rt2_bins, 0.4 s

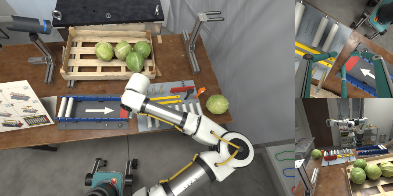R 489 -215 109, 0 7 -100, -12 99 7, 47, tips 0 -30 199, 26 15 200, -26 15 200. Base. Camera 227 -263 868, 41 -2 -91, 3 -100 3

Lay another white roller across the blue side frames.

0 125 63 106 120 127 131 187 128 128 128 128 128 128 128 128 128 128 128 128
